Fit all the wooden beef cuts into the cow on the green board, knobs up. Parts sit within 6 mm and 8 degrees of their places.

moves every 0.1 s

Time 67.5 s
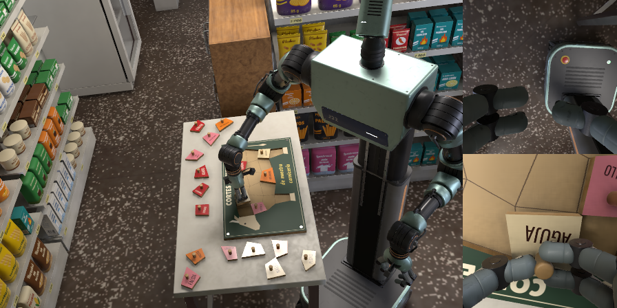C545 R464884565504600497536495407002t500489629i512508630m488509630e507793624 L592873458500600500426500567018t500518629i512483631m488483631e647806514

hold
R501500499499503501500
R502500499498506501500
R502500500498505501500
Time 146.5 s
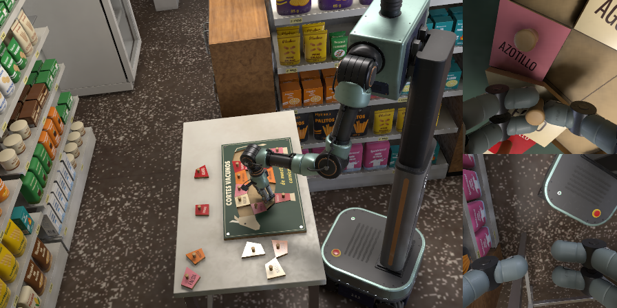C545 R598874675501600494501494400018t500482629i512517631m488517630e666804641 L489886563514599493446513583002t500510630i512491631m488492631e551809534

L502502499502500506500
L503503499502500506500
L502502500502500506500
L502502500502500505500
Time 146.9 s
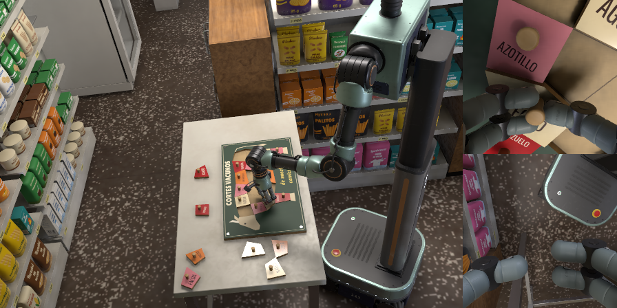C545 R598874675501600494501494400018t500482629i512517631m488517630e666804641 L490887563505600496445506583002t500510630i512491631m488492631e555809531

L501502499
L502503499t500499499i500502499
Lt500499500i500501500
L501500500t500501500i500499500m500499500
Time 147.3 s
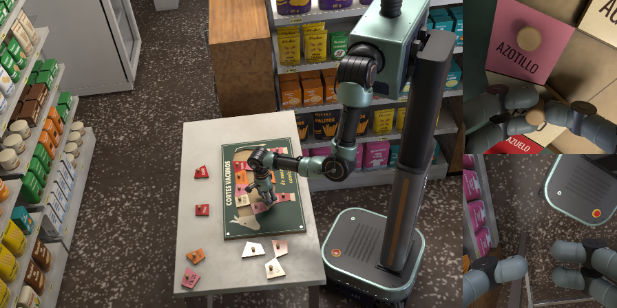C545 R598874675501600494501494400018t500482629i512517631m488517630e666804641 L490888562504600497445505583002t500511630i512491631m488492631e557809530

Lt500502500i500498500m500497500
Lt500504500i500496500m500496500
Lt500505500i500495500m500495500
Lt500503500m500494500
Lt500502500m500496500
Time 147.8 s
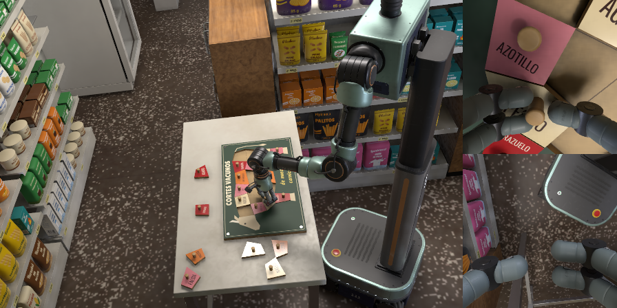C545 R598874675501600494501494400018t500482629i512517631m488517630e666804641 L490888562504600497445505583012t500515630i512486631m488487631e556809530

Lm500498500
hold
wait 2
L501492500t500502500i500498500m500498500
L501484500
